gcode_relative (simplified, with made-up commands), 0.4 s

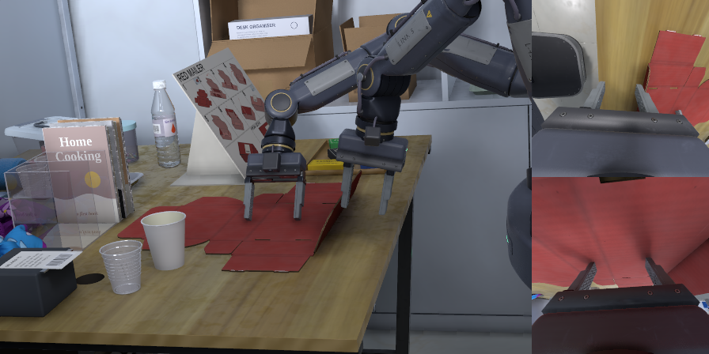R 623 6 768, 1 58 -81, -100 2 0, 90. L 412 164 837, 21 -1 -98, 98 -2 21, 55. Base. Camera 160 1603 1296, 27 -93 -26, -96 -25 -10

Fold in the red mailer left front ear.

T1 G91 G1 X0.0 Y0.0 Z0.0 A0.0 B0.0 C0.0 S90.0
T2 G91 G1 X7.4 Y2.2 Z-33.4 A0.4 B0.3 C-0.5 S54.8
